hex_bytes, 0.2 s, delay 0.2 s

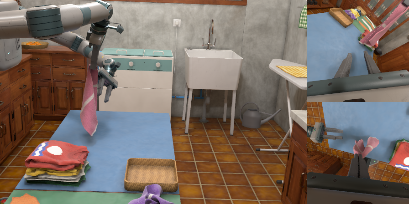R -252 315 1520, -20 93 31, -5 31 -95, 3. L -238 513 1713, -2 43 -90, -64 -70 -32, 42. Base. Camera 1476, 1 30 95, 100 -3 0

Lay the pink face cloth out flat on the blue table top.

80A7EC8087977A56B5FFF8218138257688249BFAC7800800800
